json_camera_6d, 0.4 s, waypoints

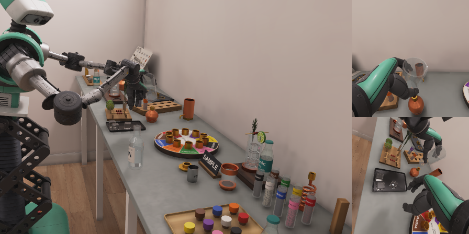R -197 -53 1513, -7 95 30, 18 -28 94, 40, tips 15 19 124, 23 74 125, 6 74 125, -10 40 66, -21 39 60. L -135 -155 1696, 60 78 20, -59 59 -55, 53, tips 15 -14 125, 24 -82 125, 6 -82 125, -10 -43 56, -22 -42 51. Base. Camera 568, 7 -95 -30
{"right": {"position": [-0.197, -0.053, 1.513], "rotation": [-0.981, -0.125, 0.151, 0.182, -0.284, 0.942], "gripper": 0.040, "thumb": [0.015, 0.019, 0.124], "index": [0.023, 0.074, 0.125], "middle": [0.006, 0.074, 0.125], "ring": [-0.010, 0.040, 0.066], "little": [-0.021, 0.039, 0.060]}, "left": {"position": [-0.135, -0.155, 1.696], "rotation": [0.541, -0.214, -0.813, -0.589, 0.593, -0.548], "gripper": 0.053, "thumb": [0.015, -0.014, 0.125], "index": [0.024, -0.082, 0.125], "middle": [0.006, -0.082, 0.125], "ring": [-0.010, -0.043, 0.056], "little": [-0.022, -0.042, 0.051]}, "base": [0.000, 0.000, 0.000]}

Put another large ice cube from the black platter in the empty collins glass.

{"right": {"position": [-0.227, -0.038, 1.591], "rotation": [-0.997, -0.075, 0.004, 0.026, -0.304, 0.952], "gripper": 0.040, "thumb": [0.015, 0.019, 0.124], "index": [0.023, 0.074, 0.125], "middle": [0.006, 0.075, 0.125], "ring": [-0.010, 0.040, 0.066], "little": [-0.021, 0.039, 0.060]}, "left": {"position": [-0.179, -0.177, 1.731], "rotation": [0.582, -0.124, -0.804, -0.501, 0.724, -0.474], "gripper": 0.038, "thumb": [0.017, -0.045, 0.117], "index": [0.023, -0.067, 0.123], "middle": [0.006, -0.067, 0.122], "ring": [-0.011, -0.043, 0.055], "little": [-0.022, -0.042, 0.050]}, "base": [0.000, 0.000, 0.000]}
